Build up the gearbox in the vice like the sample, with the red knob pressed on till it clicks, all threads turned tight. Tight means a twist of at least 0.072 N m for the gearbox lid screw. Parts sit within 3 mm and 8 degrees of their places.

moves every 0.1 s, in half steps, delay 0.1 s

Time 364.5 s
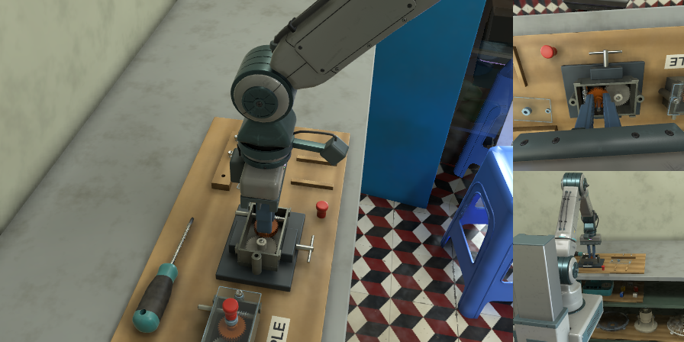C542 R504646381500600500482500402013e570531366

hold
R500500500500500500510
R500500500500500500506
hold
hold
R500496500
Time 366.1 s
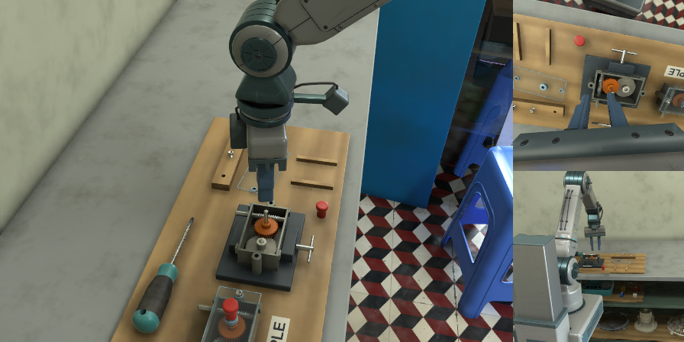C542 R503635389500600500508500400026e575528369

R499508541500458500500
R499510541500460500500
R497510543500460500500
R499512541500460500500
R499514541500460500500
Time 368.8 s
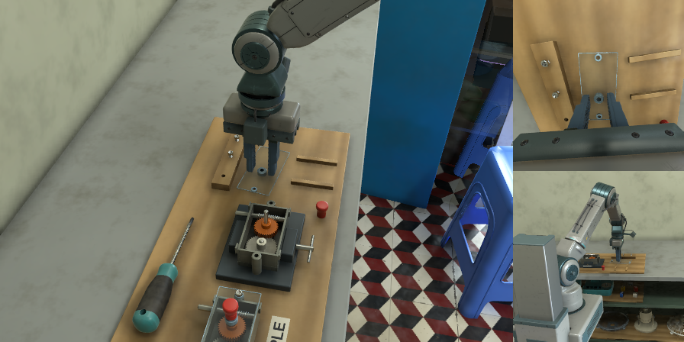C542 R503654418500600500596500472026e572545397

hold
R500500500500500500474
hold
R500500500
hold
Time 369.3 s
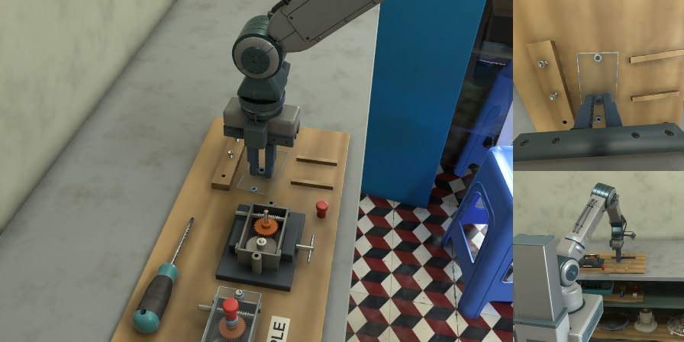C542 R503655418500600500596500472015e571546397

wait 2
R500494500
R500488500
R500476500
R502470501500502500500
R500470500500510500500
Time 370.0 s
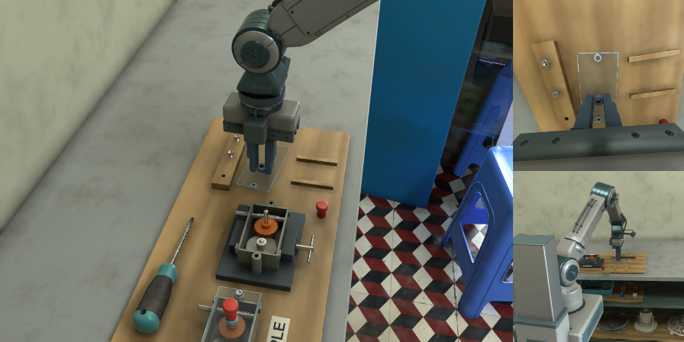C542 R503652418500600500596500472015e572545397

R500476497500522500500
R500482494500532500500
R501482496498538499500
R501480493498538499500
R501480490500540500500
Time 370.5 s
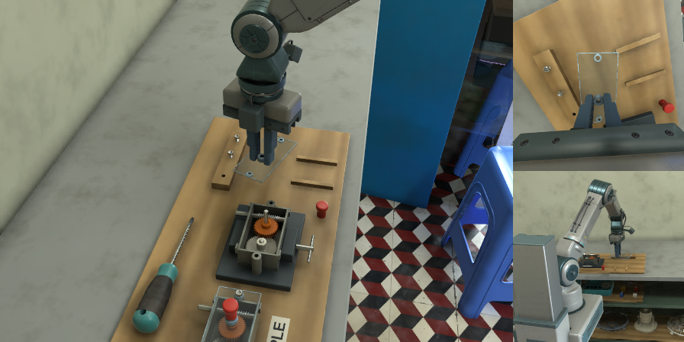C542 R503646418500600500587500450015e573541394

R500482487500540500500
R499482486500540500500
R500484484500540500500
R500486484500540500500
R502486483500540500500
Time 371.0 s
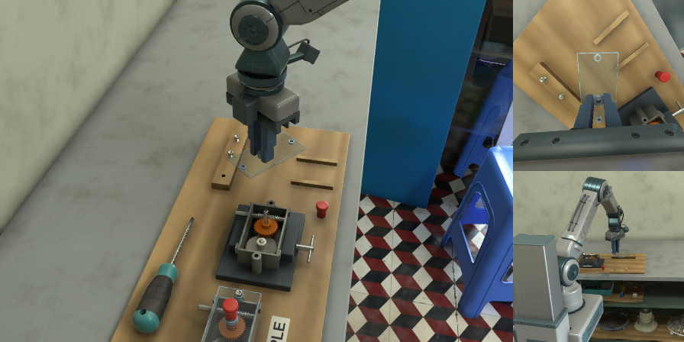C542 R503642414500600500564500423015e573538388

R500486484498540499500
R500488482498540499500
R500488482501540498500
R500488482501538498500
R500488482500538500500
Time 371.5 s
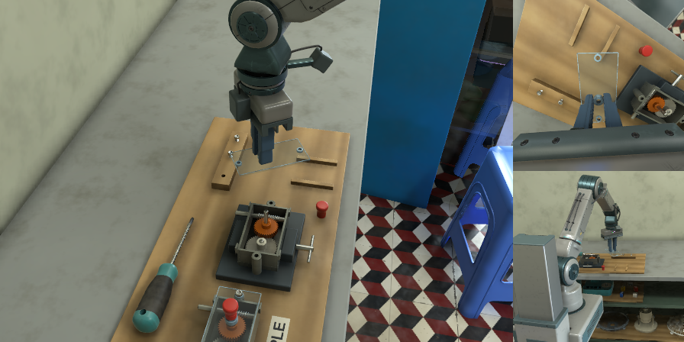C542 R503639410500600500534500406015e573535383

R500490482500540500500
R501492480500540500500
R501490480500540500500
R501492480500540500500
R501492480500540500500
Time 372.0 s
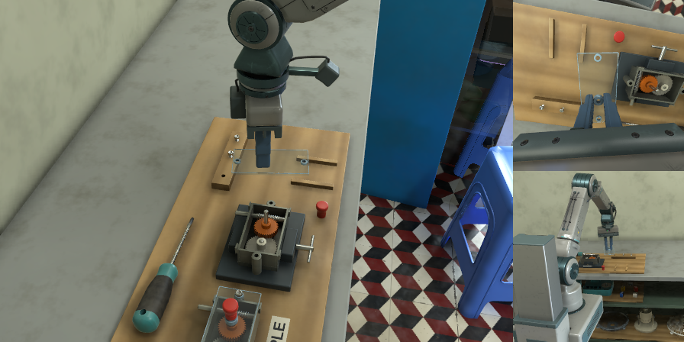C542 R503636405500600500500500400015e573532377

R500494479498540499500
R501492480498540499500
R501494480500540500500
R501494480500540500500
R500494479500540500500
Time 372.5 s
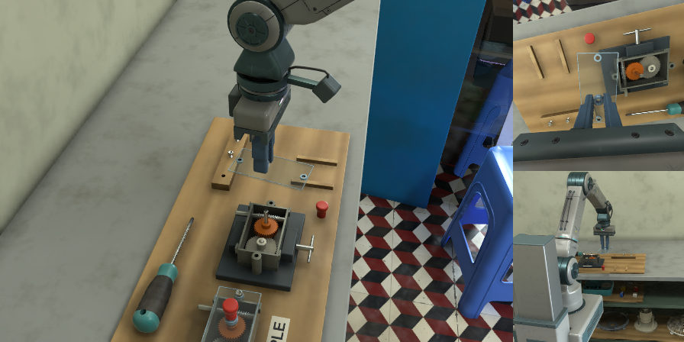C542 R503635400500600500465500406015e573530372

R500494479500540500500
R501496477500538500500
R501496477500538500500
R501496480500540500500
R500496479500540500500
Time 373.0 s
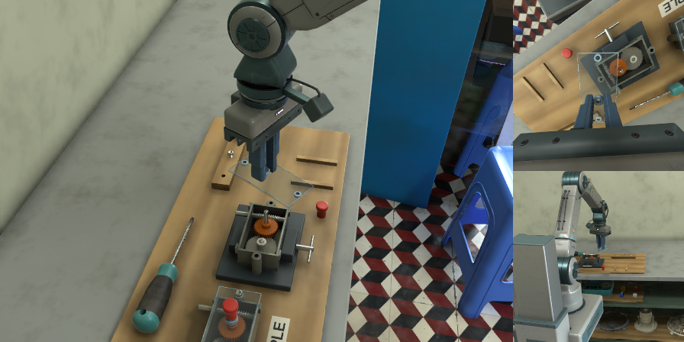C542 R503633394500600500435500424015e573529367

R501498480498540499500
R501498477498540499500
R501498480500540500500
R501500477500540500500
R500500479500540500500
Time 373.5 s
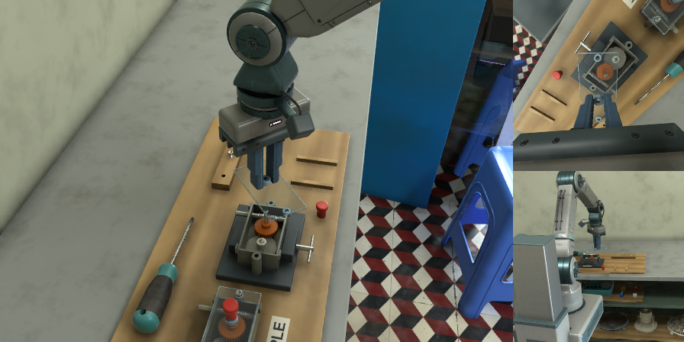C542 R503633389500600500413500451015e573528362

R500502479500540500500
R500502479500540500500
R503504479500540500500
R500506482500540500500
R500510484500540500500
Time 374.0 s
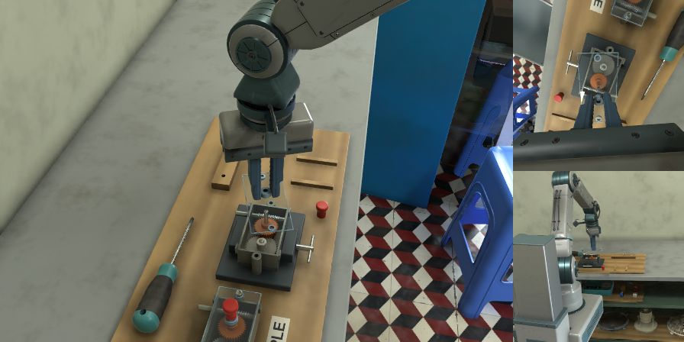C542 R504634384500600500401500485015e572527357

R500512487500538500500
R501510493500532500500
R501506496500526500500
R500504500498516499500
hold
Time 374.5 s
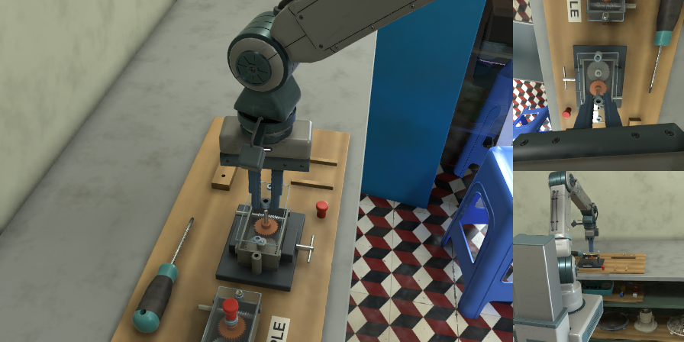C542 R504636381500600500401500513015e571528353

R500500500500500500500
hold
hold
R502502501
R502506501
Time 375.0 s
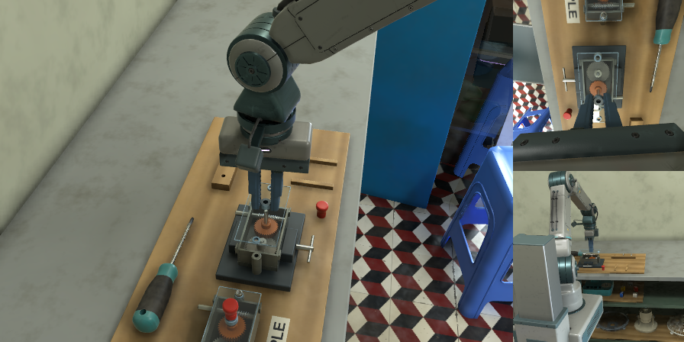C542 R504636381500600500401500514015e571528353

R500510500
R500512500
R500512500
R500512500
R500512500
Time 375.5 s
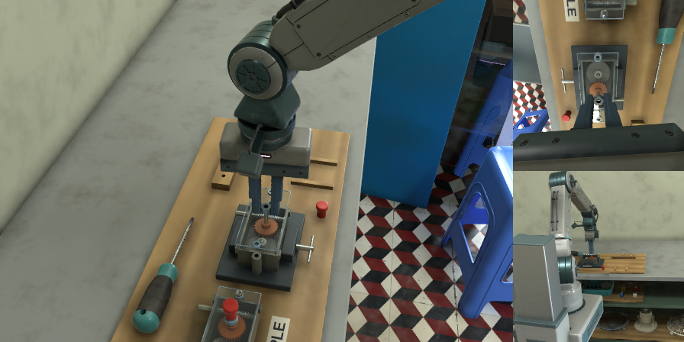C542 R504639381500600500401500514015e570529353

R500512500
R500510500
R500512500
R500512500
R502512501
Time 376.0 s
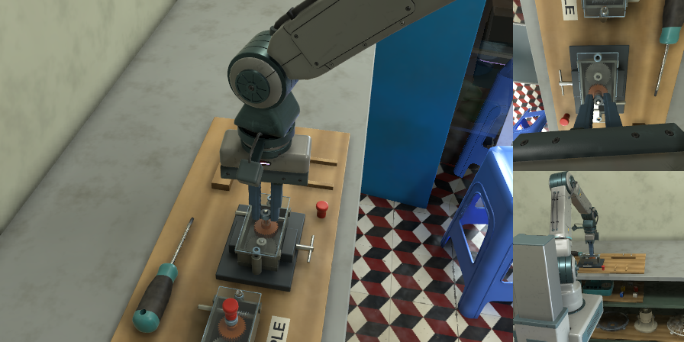C542 R504642381500600500401500514015e568530353

R500508500
R500506500
hold
hold
R500500500500500500510
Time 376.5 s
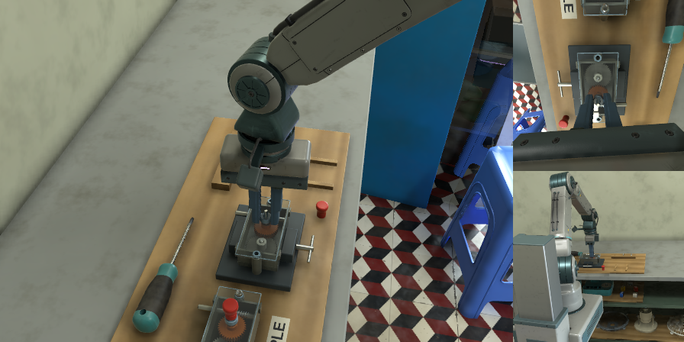C542 R504643381500600500401500514015e567531353

R500500500500500500507
hold
R500494500
R500486500
R500472500
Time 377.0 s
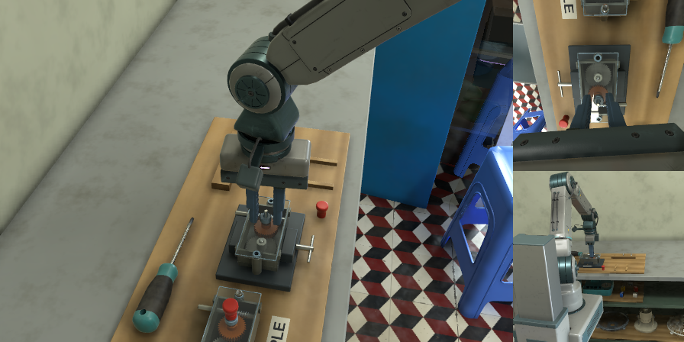C542 R504643381500600500401500514022e568531353

R502464501500498500496
R499466507500490500500
R495476515500480500500
R490486523500470500500
R491492529500464500500
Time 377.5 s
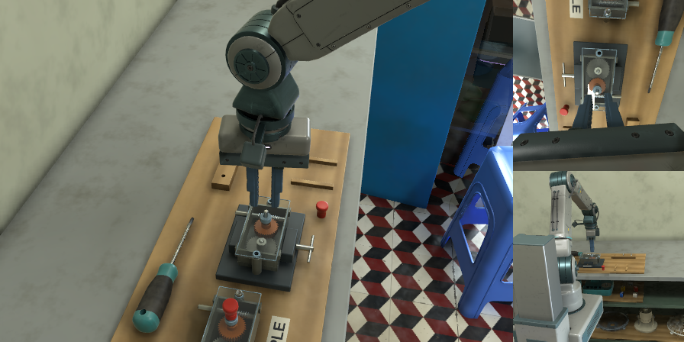C542 R503636383500600500400500505018e571528354

R491496532500460500500
R490498533500460500500
R488502532500460500500
R489502531500462500500
R491504532500462500500
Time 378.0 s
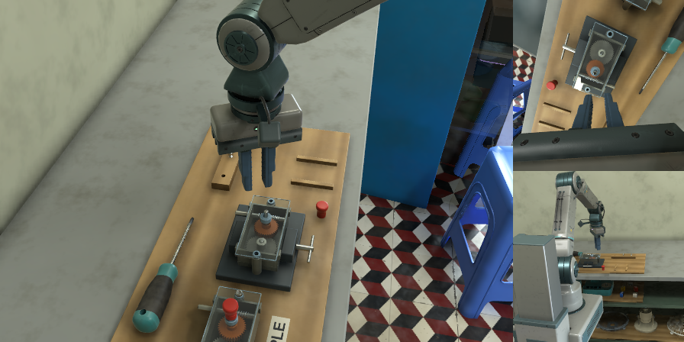C542 R500635391500600500404500471018e569530360

R490504533500462500500
R488504532500462500500
R489504531500462500500
R491506532500460500500
R491506532500460503500
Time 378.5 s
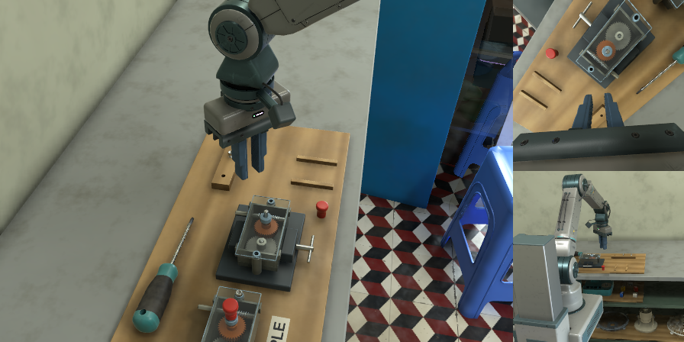C542 R498636399501600500419501441018e567533367

R488506532500462503500
R489506531500462500500
R491508532500462500500
R489508531500462500500
R491508532500462500500
